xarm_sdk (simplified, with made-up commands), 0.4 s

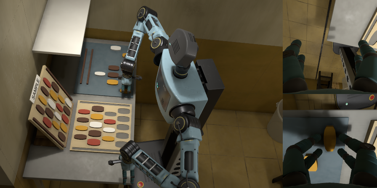R 215 -316 46, 0 0 -100, 21 98 0, 35, tips 19 -26 131, 19 26 131, -19 25 132, -19 -25 131. L 322 271 171, 0 0 -100, 0 -100 0, 112, tips 19 66 131, 19 -66 131, -19 -66 131, -19 66 131. Base. Camera 524 829 1628, -20 -55 -81, -97 20 11
right.set_servo_cartesian([214.9, -315.6, 46.2, -179.9, 0.0, 167.8])
right.set_gripper_position(267)
right.move_thumb(18.9, -25.5, 131.3)
right.move_index(18.6, 25.8, 131.0)
right.move_middle(-18.6, 25.4, 131.6)
right.move_ring(-18.6, -25.2, 131.2)
left.set_servo_cartesian([321.9, 270.7, 171.4, 180.0, -0.2, 0.1])
left.set_gripper_position(850)
left.move_thumb(18.6, 66.1, 131.1)
left.move_index(18.6, -66.1, 131.0)
left.move_middle(-18.6, -66.1, 131.0)
left.move_ring(-18.6, 66.1, 131.0)
base.move(0.0, 0.0, 0.0)

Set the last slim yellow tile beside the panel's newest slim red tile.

right.set_servo_cartesian([214.2, -315.3, 43.6, -179.7, -0.1, 167.8])
right.set_gripper_position(266)
right.move_index(18.6, 25.9, 131.0)
right.move_middle(-18.6, 25.6, 131.5)
right.move_ring(-18.6, -24.9, 131.2)
left.set_servo_cartesian([322.1, 270.7, 171.3, 180.0, -0.2, 0.1])
base.move(-0.1, -0.2, 0.0)
